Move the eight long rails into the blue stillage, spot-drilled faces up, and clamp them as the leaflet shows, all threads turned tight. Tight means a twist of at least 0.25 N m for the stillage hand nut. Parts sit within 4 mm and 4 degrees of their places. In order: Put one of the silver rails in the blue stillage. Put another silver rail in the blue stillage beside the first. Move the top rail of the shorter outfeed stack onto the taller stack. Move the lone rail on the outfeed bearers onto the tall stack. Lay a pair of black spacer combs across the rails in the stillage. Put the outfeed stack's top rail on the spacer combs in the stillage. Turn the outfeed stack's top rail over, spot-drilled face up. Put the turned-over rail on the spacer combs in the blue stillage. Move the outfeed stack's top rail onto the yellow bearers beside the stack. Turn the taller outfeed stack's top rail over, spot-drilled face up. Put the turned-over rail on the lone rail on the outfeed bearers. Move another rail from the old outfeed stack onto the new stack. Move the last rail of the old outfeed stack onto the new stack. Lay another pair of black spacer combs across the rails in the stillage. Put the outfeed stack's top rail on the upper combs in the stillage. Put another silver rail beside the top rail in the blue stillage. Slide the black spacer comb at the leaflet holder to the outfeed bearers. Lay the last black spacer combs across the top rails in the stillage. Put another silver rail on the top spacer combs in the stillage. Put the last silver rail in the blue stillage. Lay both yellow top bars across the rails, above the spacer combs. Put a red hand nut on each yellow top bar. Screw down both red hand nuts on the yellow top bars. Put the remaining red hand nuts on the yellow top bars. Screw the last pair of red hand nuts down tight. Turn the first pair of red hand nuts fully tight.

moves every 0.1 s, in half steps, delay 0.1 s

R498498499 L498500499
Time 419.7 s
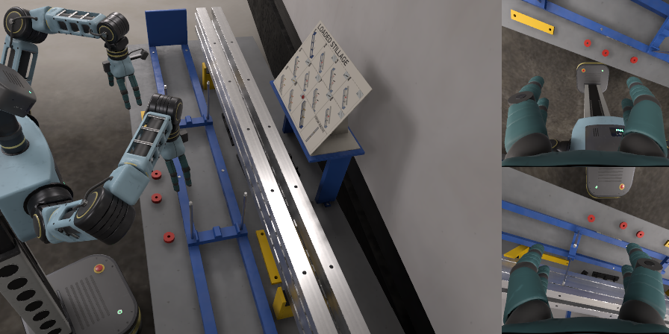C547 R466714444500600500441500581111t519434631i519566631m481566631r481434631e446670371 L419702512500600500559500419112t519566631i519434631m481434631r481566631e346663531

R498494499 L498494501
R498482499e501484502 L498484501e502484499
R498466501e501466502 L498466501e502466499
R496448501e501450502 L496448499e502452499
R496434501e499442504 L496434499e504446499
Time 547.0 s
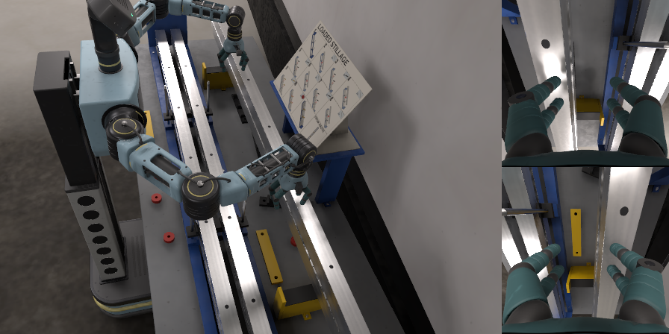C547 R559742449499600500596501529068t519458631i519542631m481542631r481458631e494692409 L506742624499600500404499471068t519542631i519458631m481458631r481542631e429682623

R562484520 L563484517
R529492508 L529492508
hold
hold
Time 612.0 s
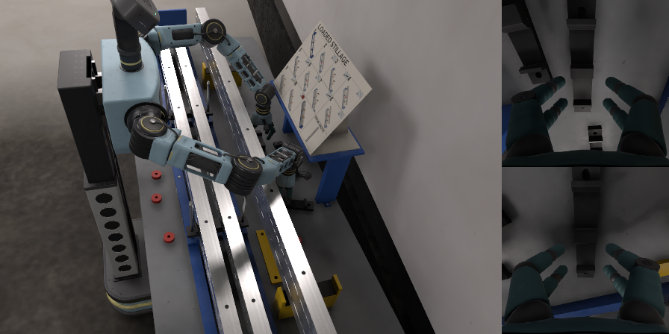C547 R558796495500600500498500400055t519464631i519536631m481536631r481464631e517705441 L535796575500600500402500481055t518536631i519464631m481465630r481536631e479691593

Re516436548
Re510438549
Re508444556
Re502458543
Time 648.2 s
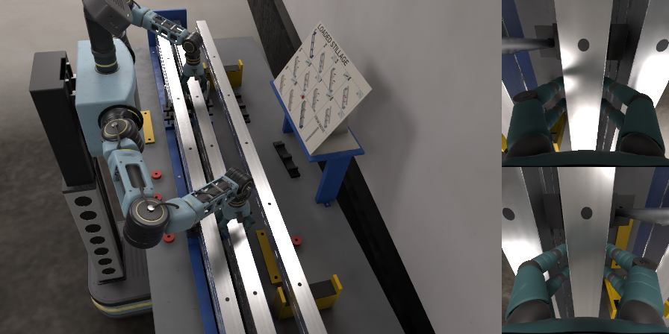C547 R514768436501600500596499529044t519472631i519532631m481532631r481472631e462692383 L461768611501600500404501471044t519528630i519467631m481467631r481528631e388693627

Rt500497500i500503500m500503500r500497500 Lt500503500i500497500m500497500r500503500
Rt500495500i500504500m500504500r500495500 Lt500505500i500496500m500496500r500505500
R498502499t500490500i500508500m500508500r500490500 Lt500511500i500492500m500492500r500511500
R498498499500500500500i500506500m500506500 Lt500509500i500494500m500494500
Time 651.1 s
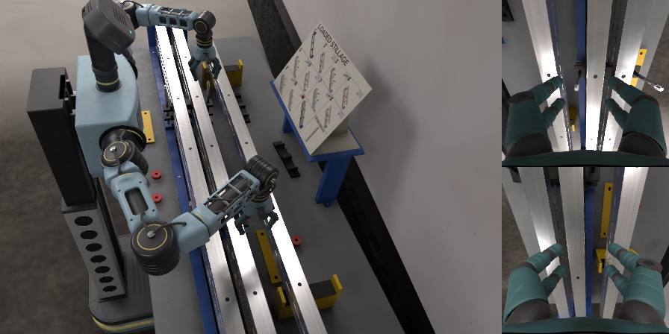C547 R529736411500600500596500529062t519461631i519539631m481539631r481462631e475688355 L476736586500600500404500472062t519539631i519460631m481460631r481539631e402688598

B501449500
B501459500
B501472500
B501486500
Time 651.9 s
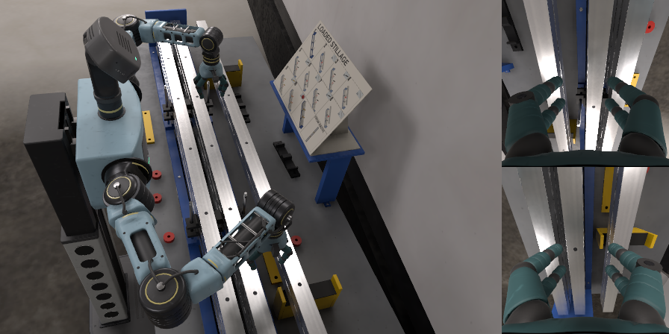C547 R535736392501600500596500529062t519461631i519539631m481539631r481462631e481688338 L482736567500600500404500471062t519539631i519460631m481460631r481539631e407689580

hold
hold
hold
hold
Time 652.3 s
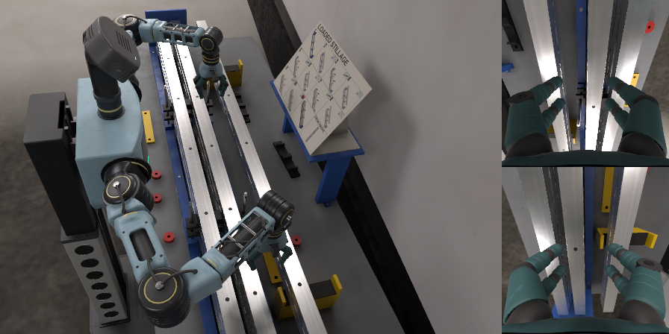C547 R535736391500600500596500529062t519461631i519539631m481539631r481462631e481688338 L483736566500600500404500471062t519539631i519460631m481460631r481539631e408688580

L514500527498478492500t500495500i500509500m500509500r500495500
L533502551496456485500i500511500m500510500
L547502572492438479500t500495500i500505500m500505500r500495500
L553504578492432477500t500495500i500504500m500505500r500495500
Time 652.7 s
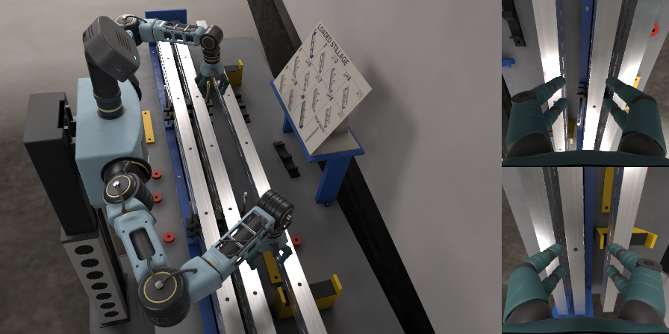C547 R535736391500600500596500529062t519461631i519539631m481539631r481462631e481688338 L486736571505600499410504458051t519534631i519468631m481468631r481535631e408689580

L554502580493430475500t500495500m500503500r500495500
L552504581493430475500t500499500i500501500m500501500r500499500
L552502581495430474500t500493499i500511498m500510498r500490499
L552502581495430474500t500499500i500501500m500501500r500498500
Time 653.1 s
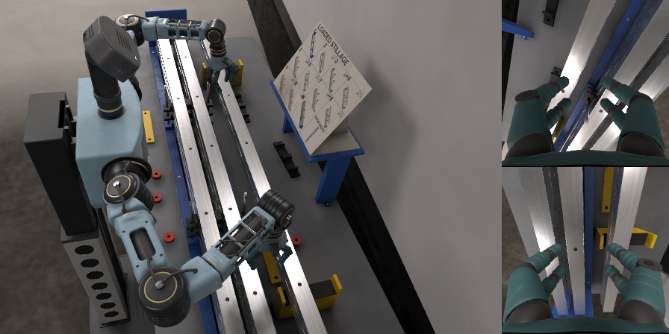C547 R535736391500600500596500529062t519461631i519539631m481539631r481462631e481688338 L496737584518598498434511426044t519530631i519470631m481470631r481531631e409688580

L554502580495430474500t500494499i500508499m500508499r500492499
L554504580493430475500t500502500i500496501m500497501r500502501
L554502580493430475500
L553502578493430475500
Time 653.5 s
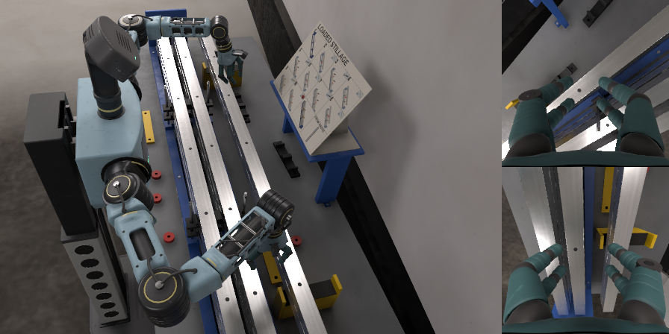C547 R535736391500600500596499529062t519461631i519539631m481539631r481462631e481688338 L505738597530595503469513406037t519527631i519474631m481475631r481527631e414688581

L553502578495430474500i500498500
L553504578495430476500e543488496
L555508578495430476500m500499500e549490497
L555512578495428474500
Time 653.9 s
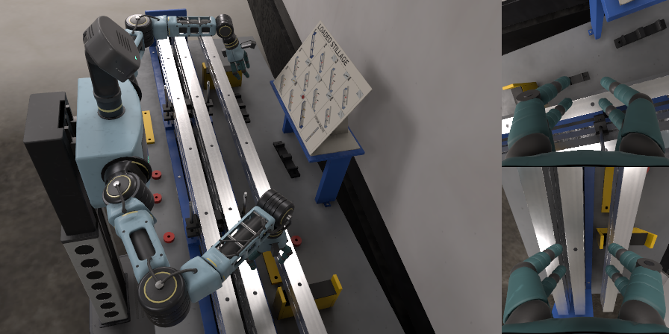C547 R535736391500600500596499529062t519461631i519539631m481539631r481462631e481688338 L515739610539591513510510401042t519529631i519471631m481472631r481529631e421687580

L555534576495430474500
L552558573495434476500
L539588558497448482500
L525610539498464486500
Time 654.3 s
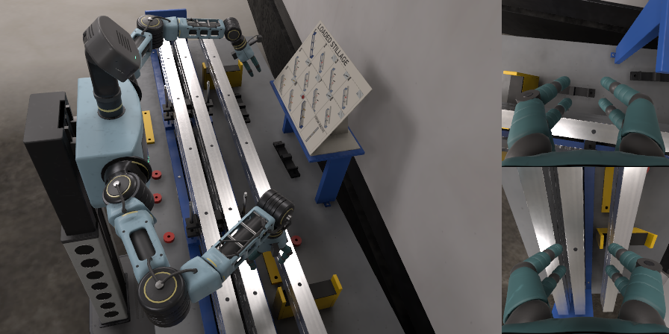C547 R535736391500600500596499529062t519461631i519539631m481539631r481462631e480688338 L524745623543587526547503412042t519529631i519471631m481471631r481529631e431689579

L512628520500480492500
L505634503e544544486
L505634482
L510626462
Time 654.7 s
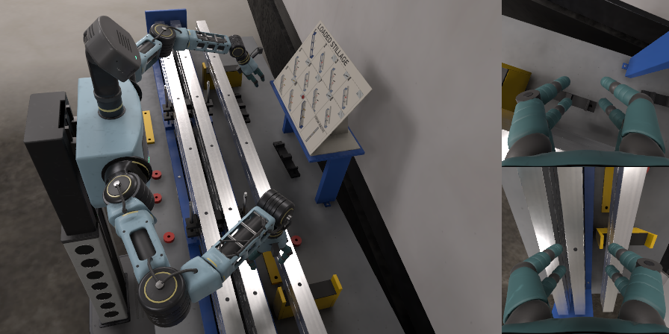C547 R535736391501600500596499529062t519461631i519539631m481539631r481462631e480688338 L527766627543585530558499418042t519529631i519471631m481471631r481529631e439696577

L518606431
L525582406
L531554383
L534534372
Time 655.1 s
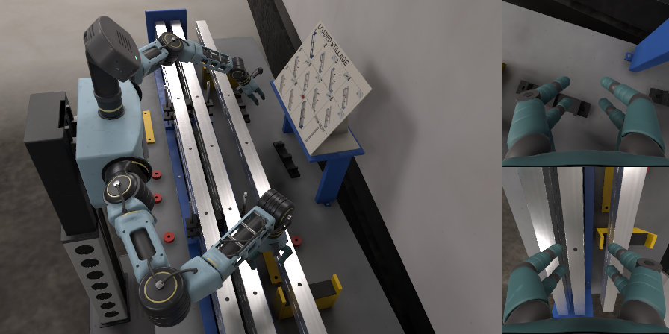C547 R535736391500600500596500529062t519461631i519539631m481539631r481462631e480688338 L530783616543585530558500419042t519529631i519471631m481471631r481529631e443700574

L537520367e529494486
L537516367e536494481
L539514366e543502477
L539516366e542518473
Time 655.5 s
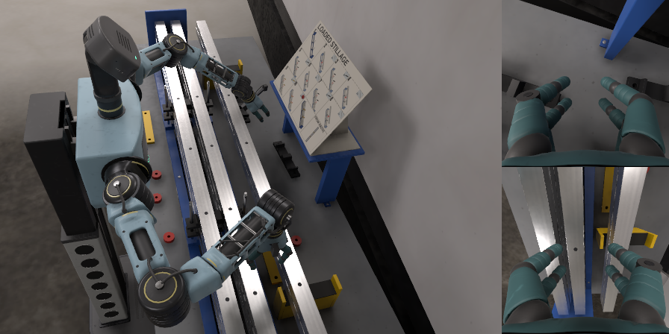C547 R535736391500600500596500529062t519461631i519539631m481539631r481462631e480688338 L537787594543585530558500418042t519529631i519471631m481471631r481529631e448700572

L539514366e543526469
L537514367e544534465
L537514367e542544459
L539516373e541558453
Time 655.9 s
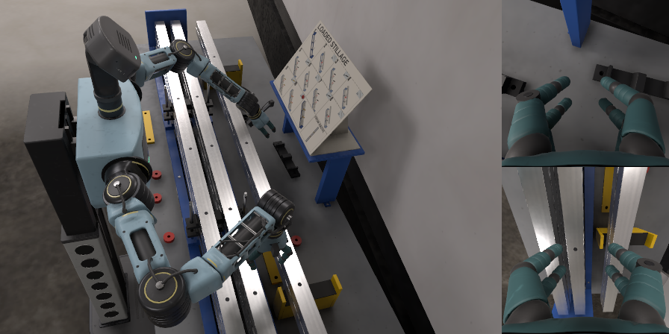C547 R535736391500600500596500529062t519461631i519539631m481539631r481462631e480688338 L543789572543585530558500418042t519529631i519471631m481471631r481529631e455705567

L546518391501500498500e541564445
L554522420503500495500e541566439
L561526458506500492500e537564433
L566530490507500490500e536554430
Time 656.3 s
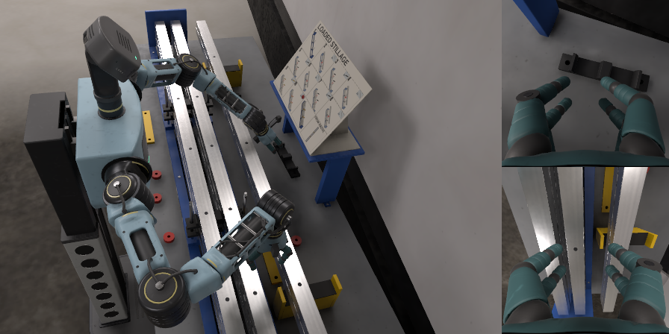C547 R535736391500600500596500529062t519461631i519539631m481539631r481462631e480688338 L552793555544584531558500418042t519529631i519471631m481471631r481529631e462715557

L565530511509500487500
L559528519507500488500
L542518515506502490500
L524508512
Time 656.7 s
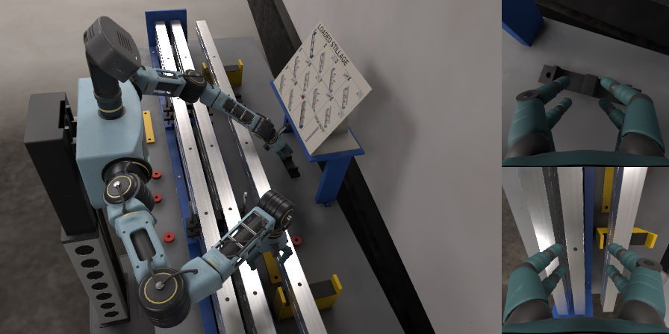C547 R535736391500600500596500529062t519461631i519539631m481539631r481462631e480688338 L563798555548581534558500419042t519529631i519471631m481471631r481529631e468721546

hold
hold
L499498502501500498500
hold
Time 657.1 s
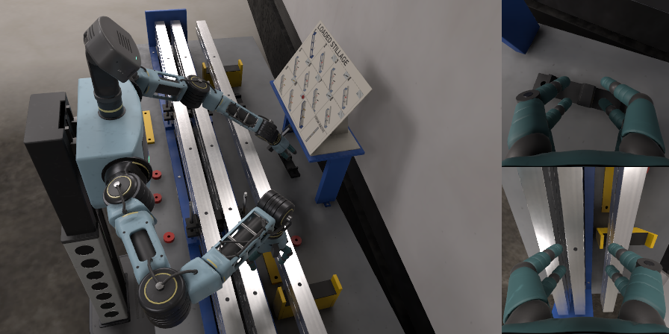C547 R535736391500600500596500529062t519461631i519539631m481539631r481462631e480688338 L565798556550579535557500418042t519529631i519471631m481471631r481529631e468721544

hold
hold
L501506502503498497500
L505514505505498495500
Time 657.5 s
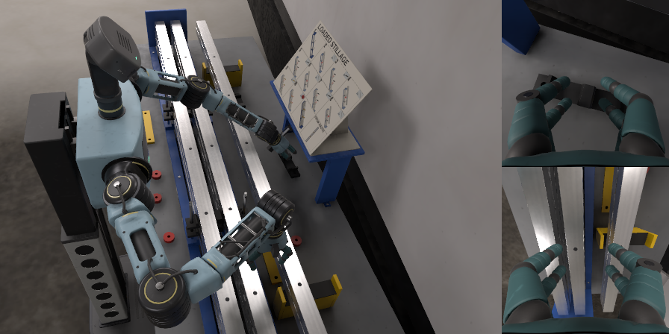C547 R535736391500600500596500529062t519461631i519539631m481539631r481462631e480688338 L565798556550579535558500418042t519529631i519471631m481471631r481529631e469722544

L508522506506498492500
L508522506506500490500
L503516503504500493500
L501508502
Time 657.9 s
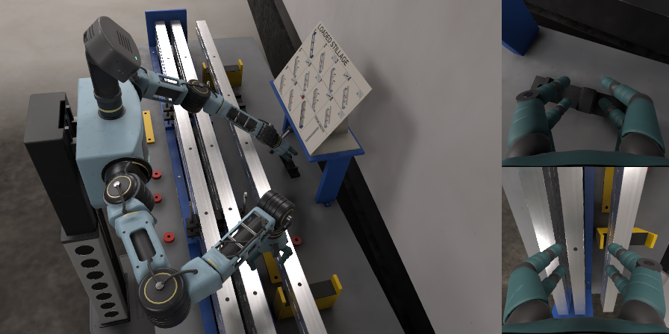C547 R535736391500600500596500529062t519461631i519539631m481539631r481462631e480688338 L567802557553576538558500419042t519529631i519471631m481471631r481529631e470724539

hold
hold
hold
hold
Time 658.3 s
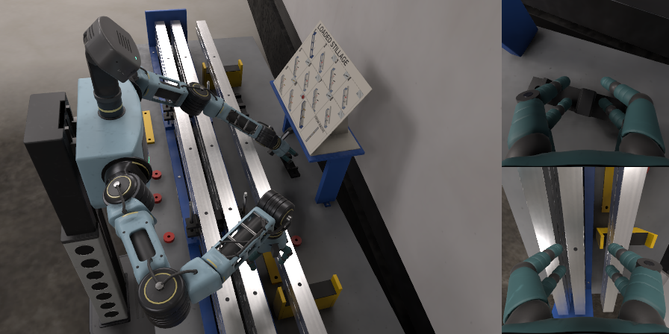C547 R535736391500600500596500529062t519461631i519539631m481539631r481462631e480688338 L567803557554575539558500419042t519529631i519471631m481471631r481529631e470724538

Lt500489500i500512500m500512500r500488500
Lt500488500
Lt500488500i500512500m500512500r500487500
Lt500494498i500510497m500510497r500489497
L496500501t500489495i500519492m500521491r500478491
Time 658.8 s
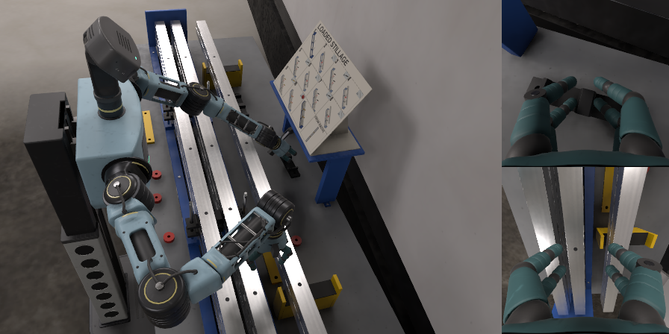C547 R535736391500600500596500529062t519461631i519539631m481539631r481462631e480688338 L567802557554575539558500419017t519516631i519483631m481480632r481520632e470724538

Lt500483491i500528484m500533482r500466482
Lt500484491i500525484m500535480r500465479
Lt500491496i500514492m500531483r500468483
Lt500498499i500504497m500523489r500477489
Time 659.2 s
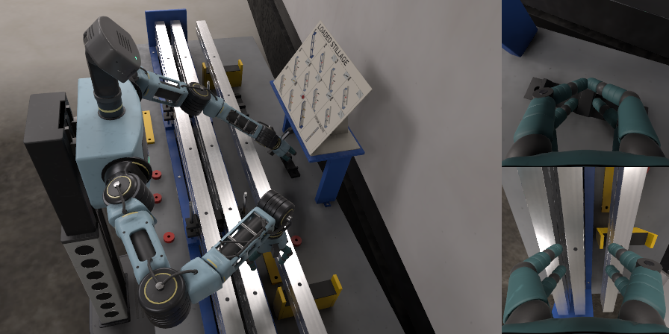C547 R535736391500600500596500529062t519461631i519539631m481539631r481462631e480688338 L567802557554575539558500419000t519508626i519497625m481482631r481518631e470724538

Lt500505502i500495502m500513495r500486495
Lt500511504i500486505m500503499r500497499
hold
Lt500498499i500503499m500517494r500483494
Lt500484493i500521489m500530485r500469485
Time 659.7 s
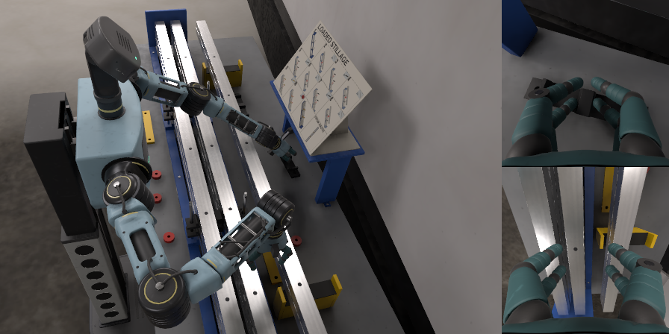C547 R535736391500600500596500529062t519461631i519539631m481539631r481462631e480688338 L567802557554575539558500419015t519518630i519486629m481481631r481520631e470724538

Lt500480490i500528483m500536480r500464479
Lt500487493i500519488m500535480
Lt500495497i500508495m500527486r500472486
Lt500502500i500499500m500518492r500481492
Lt500508503i500490504m500509497r500491497
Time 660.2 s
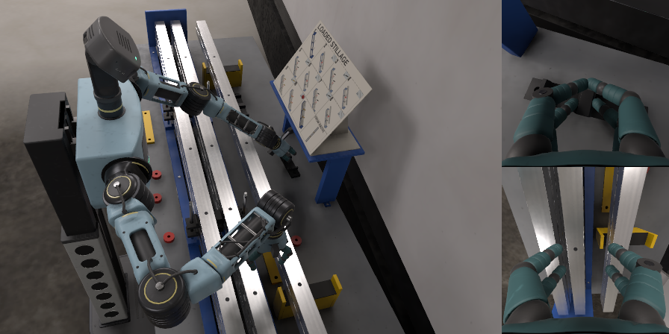C547 R535736391500600500596500529062t519461631i519539631m481539631r481462631e480688338 L567802557554575539558500419000t519509626i519497624m481482631r481518630e470724538

Lt500511504i500485506m500503499r500497499
Lt500504502i500492503m500509497r500491497
Lt500491496i500512494m500523490r500476490
Lt500480490i500527483m500535480r500465480
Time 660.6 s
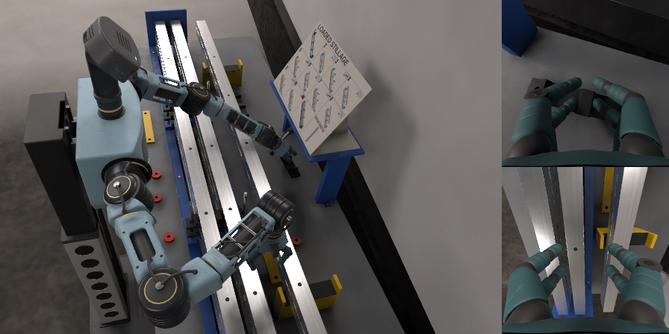C547 R535736391500600500596500529062t519461631i519539631m481539631r481462631e480688338 L567802557554575539558500419014t519516629i519487628m481481631r481519631e470724538

Li500524485m500535480r500465480
Lt500492496i500512493m500531483r500469483
Lt500499500i500503499m500523490r500477490
Lt500505503i500494503m500514495r500487495
Lt500511504i500485506m500504499r500497499
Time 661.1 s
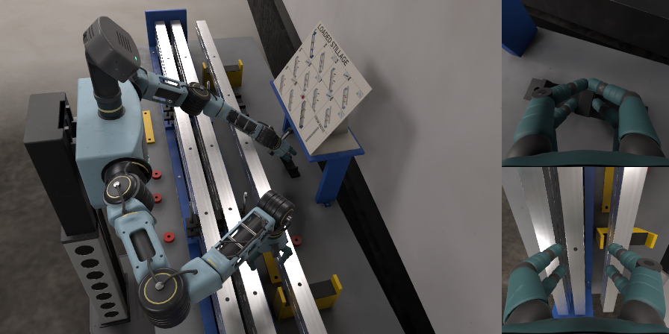C547 R535736391500600500596500529062t519461631i519539631m481539631r481462631e480688338 L567802557554575539558500419000t519510627i519496624m481482630r481518630e470724538

Li500485505m500503499r500497499
Lt500498499i500502499m500516494r500483494
Lt500484494i500521489m500529486r500470486
Lt500480490i500528483m500535480r500465480
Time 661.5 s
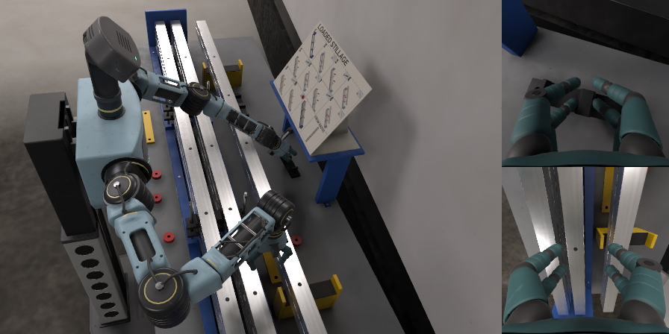C547 R535736391500600500596500529062t519461631i519539631m481539631r481462631e480688338 L567802557554575539558500419002t519511627i519493625m481482630r481518630e470724538

Lt500487493i500520488
Lt500496498i500507497m500527487r500473487
Lt500502501i500498501m500518493r500482493
Lt500508504i500490505m500509498r500492498
Lt500511504i500484506m500503499r500498500
Lt500505502i500493503m500509497r500491497
